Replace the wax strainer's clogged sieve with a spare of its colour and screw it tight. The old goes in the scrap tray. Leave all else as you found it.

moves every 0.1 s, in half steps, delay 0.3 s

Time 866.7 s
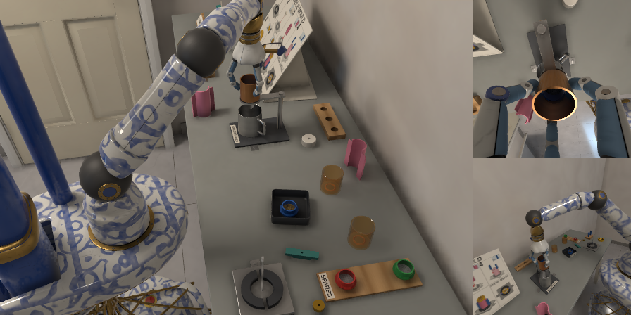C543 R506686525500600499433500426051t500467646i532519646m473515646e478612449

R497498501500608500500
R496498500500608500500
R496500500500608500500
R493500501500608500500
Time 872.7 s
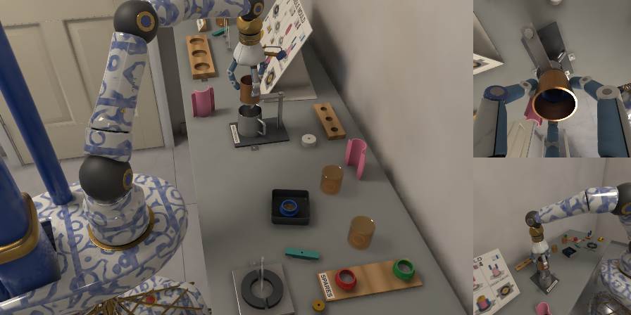C543 R507686525501600499429500430059t500464646i535521647m470519646e443609476

R500496500t500497500m496501500
R498476499500504500500t500491500i505502500m492503500
R496452500503504499500t500486501i510505500m488506500
R495434498507490494500t500485501i512507500m486507500
R494426493511472490500
R486430483519448478500m494503500
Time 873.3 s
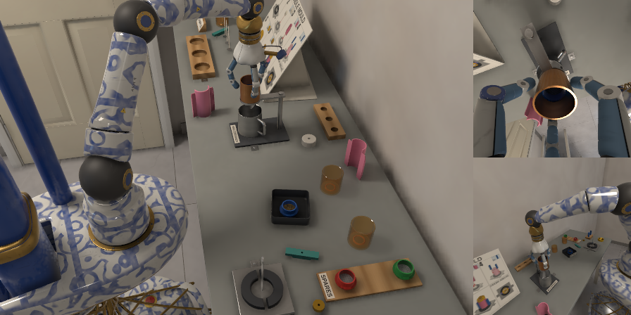C543 R507684525501600499428500430065t500460646i536521647m466521646e443608475

R477440472525428467500t500498500
R472454466525420459500
R474466464520422454500
R477478472513440460500
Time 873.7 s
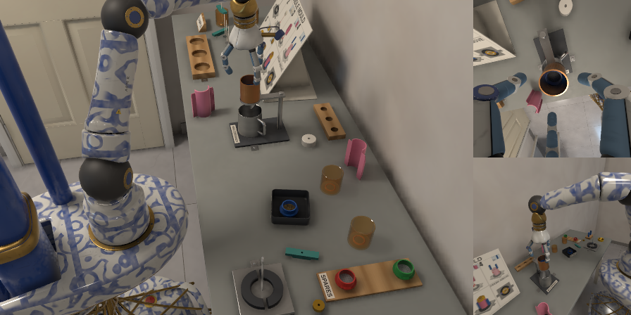C543 R505670524509599509444512418093t500446647i547527647m453527646e438600465

R483484479508460471500
R491492490505478485500
hold
hold
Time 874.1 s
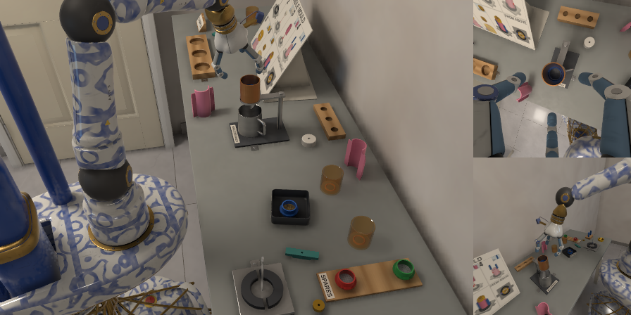C543 R500662517526591532500534406094t500445647i548528647m452527646e431588438

hold
hold
hold
hold
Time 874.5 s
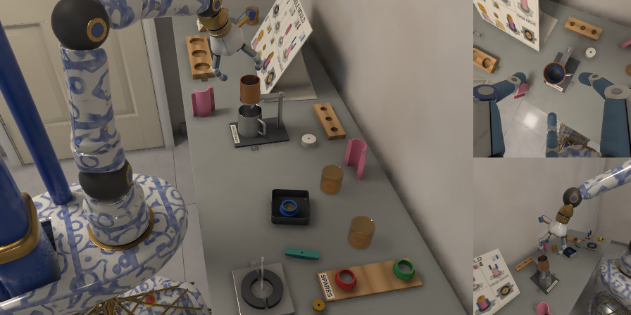C543 R499661516529588537512535407094t500445647i548528647m452527646e430587432

hold
hold
hold
hold
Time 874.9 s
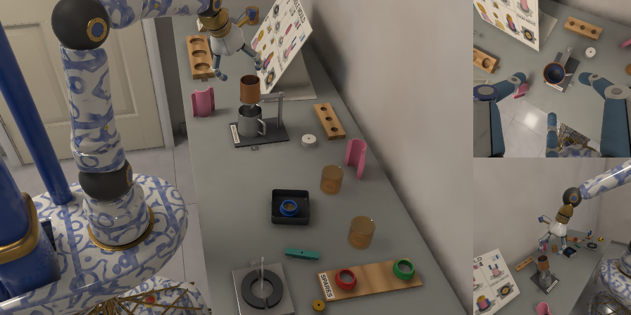C543 R499661516529588537511535407094t500445647i548528647m452527646e430587432

hold
hold
hold
hold
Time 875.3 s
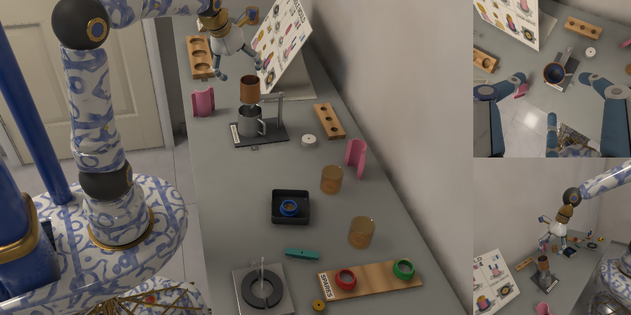C543 R499661516529588537511535407094t500445647i548528647m452527646e430587432

done
